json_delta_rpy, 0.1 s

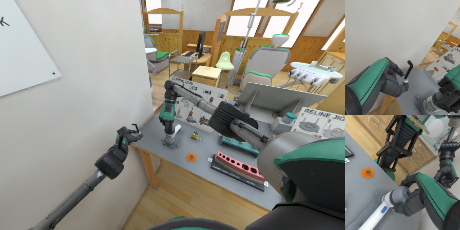R 503 -170 142, 0 0 -100, -84 54 0, 46, tips 17 15 124, 24 76 125, 6 76 125, -10 43 56, -22 41 51. L 479 2 179, 44 -70 -57, -85 -53 -1, 9, tips 16 -31 124, 15 -66 126, 7 -45 65, -10 -42 58, -22 -41 53. Base. Head -20 40. Camera 85 -28 612, 71 -26 -65, -34 -94 0

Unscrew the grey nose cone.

{"right": {"position": {"x": -0.2, "y": 0.3, "z": 0.5}, "grip": 0.50, "thumb": {"thumb_x": -0.2, "thumb_y": -1.6, "thumb_z": 0.1}}, "left": {"grip": 0.00}}
